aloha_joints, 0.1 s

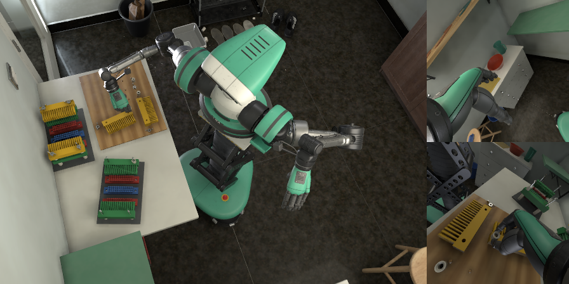R joints -40 51 38 95 99 -89 -82, 219 -468 68, -19 8 -98, 42 91 -1, 5, tips 15 32 124, 16 60 125, 6 44 67, -10 40 58, -21 40 54. L joints 93 129 -34 139 109 -98 44, 197 401 482, 1 0 -100, -87 -50 -1, 96, tips 15 12 123, 21 -106 124, 4 -106 125, -13 -107 122, -28 -104 102. Torso joints 332. Base. Camera 727 388 1766, -35 -22 -91, -65 75 7
[1.616, 2.257, -0.589, 2.433, 1.898, -1.705, 0.772, 1.00, 0.015, 0.012, 0.123, 0.021, -0.106, 0.124, 0.004, -0.106, 0.125, -0.013, -0.107, 0.122, -0.028, -0.104, 0.102, -0.693, 0.896, 0.656, 1.666, 1.727, -1.558, -1.430, 0.05, 0.015, 0.032, 0.124, 0.016, 0.060, 0.125, 0.006, 0.044, 0.067, -0.010, 0.040, 0.058, -0.021, 0.040, 0.054, 0.332, 0.000, 0.000, 0.000]

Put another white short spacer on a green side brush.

[1.618, 2.258, -0.590, 2.433, 1.899, -1.705, 0.771, 1.00, 0.015, 0.012, 0.123, 0.021, -0.106, 0.124, 0.004, -0.106, 0.125, -0.013, -0.107, 0.122, -0.028, -0.104, 0.102, -0.597, 0.946, 0.584, 1.707, 1.744, -1.493, -1.255, 0.00, 0.017, 0.042, 0.121, 0.017, 0.051, 0.122, 0.006, 0.044, 0.064, -0.010, 0.041, 0.057, -0.021, 0.040, 0.053, 0.333, 0.000, 0.000, 0.000]
